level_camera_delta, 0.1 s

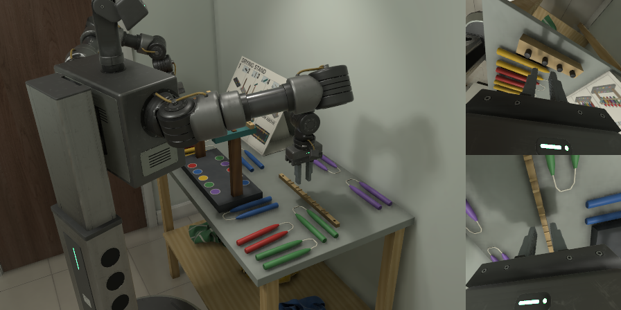R 193 833 1337, 0 100 0, -90 0 -43, 28. L -274 815 1869, 20 95 -22, 75 0 66, 23. Base. Camera 904, -2 48 88, 100 4 0

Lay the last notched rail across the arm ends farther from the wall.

R500507500500500500500 L500500500
